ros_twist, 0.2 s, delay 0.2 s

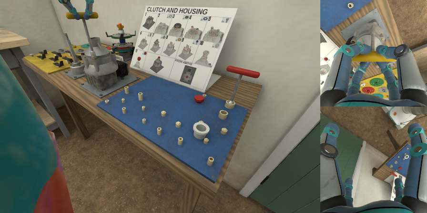R 383 -248 1301, 0 0 -100, 0 100 0, 126, tips 0 -73 123, 72 0 123, 0 72 123, -72 0 123. L 295 565 1055, 0 1 -100, -91 -41 0, 18, tips 0 15 122, 16 0 122, 0 -17 122, -16 0 122. Base. Head 47 37. Camera 135 64 1090, 54 58 -61, 73 -68 0

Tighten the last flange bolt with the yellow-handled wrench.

right_twist: {linear: {x: 0.000, y: 0.000, z: 0.000}, angular: {x: 0.00, y: 0.00, z: 0.00}}
right_gripper: {position: 0.126}
right_thumb: {thumb_x: 0.000, thumb_y: 0.000, thumb_z: 0.000}
right_index: {index_x: 0.000, index_y: 0.000, index_z: 0.000}
right_middle: {middle_x: 0.000, middle_y: 0.000, middle_z: 0.000}
right_ring: {ring_x: 0.000, ring_y: 0.000, ring_z: 0.000}
left_twist: {linear: {x: 0.001, y: -0.001, z: 0.004}, angular: {x: 0.00, y: -0.04, z: 1.99}}
left_gripper: {position: 0.004}
left_thumb: {thumb_x: 0.000, thumb_y: 0.000, thumb_z: 0.000}
left_index: {index_x: 0.000, index_y: 0.000, index_z: 0.000}
left_middle: {middle_x: 0.000, middle_y: 0.000, middle_z: 0.000}
left_ring: {ring_x: 0.000, ring_y: 0.000, ring_z: 0.000}
cmd_vel: {linear: {x: 0.000, y: 0.000}, angular: {z: 0.00}}
head: {pan: 0.00, tilt: 0.00}
